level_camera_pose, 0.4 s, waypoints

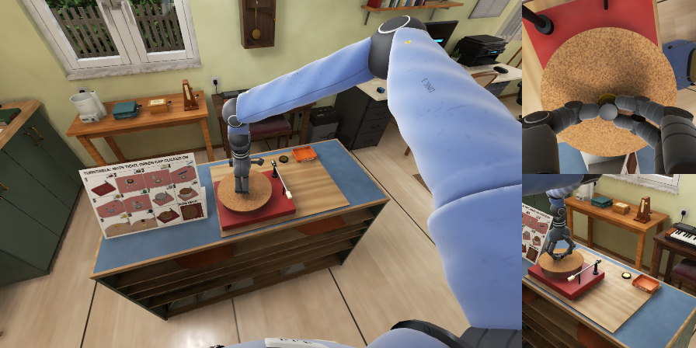R -74 697 598, 1 100 0, -4 0 -100, 20, tips 0 -25 158, 15 18 160, -15 17 160. Base. Head -7 46. Camera 1683, 0 72 69, 100 0 0
R482674399501600500496500400020t500500500i500500500m500500500 B500500500 E500500

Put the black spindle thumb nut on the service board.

R482674400500600500570500428005t500506497i500493497m500493497
